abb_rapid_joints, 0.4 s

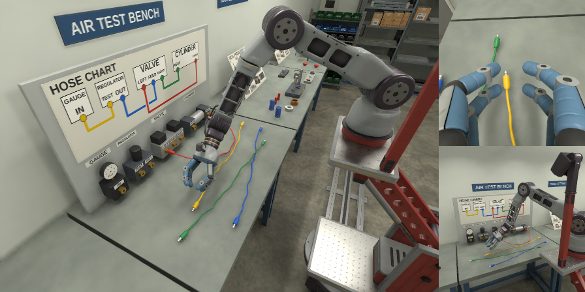R joints -28 59 98 -83 -46 121, 687 463 934, -2 79 -61, 100 1 -2, 30, tips 18 -23 147, 18 23 147, -18 23 147, -18 -23 146. Torso joints 555. Camera 334 946 1556, 37 -71 -60, -88 -47 0
MoveAbsJ [-27.7,59.2,97.9,-83.1,-45.6,120.6], vmax, fine, tool0;
g_MoveTo 29.7;
Set_thumb [18.3,-22.7,146.8];
Set_index [18.4,22.9,146.9];
Set_middle [-18.4,23.2,146.6];
Set_ring [-18.4,-23.0,146.5];
Set_torso [554.8];

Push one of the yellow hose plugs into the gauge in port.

MoveAbsJ [-27.8,61.1,95.6,-87.2,-48.9,119.8], vmax, fine, tool0;
g_MoveTo 29.9;
Set_thumb [18.3,-22.8,146.8];
Set_index [18.4,23.2,146.9];
Set_middle [-18.4,23.9,146.3];
Set_ring [-18.4,-23.4,146.5];
